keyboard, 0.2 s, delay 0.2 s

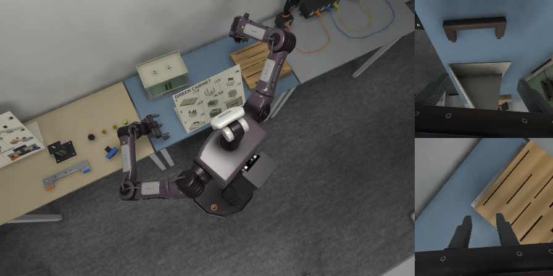R 211 1369 993, 11 94 32, 95 0 -32, 38. L -239 1498 505, 53 74 42, -47 -15 87, 110. Base. Camera 2406, 2 96 27, 100 -2 0

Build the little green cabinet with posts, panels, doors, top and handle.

L> a7 f9 s6 k3 q1
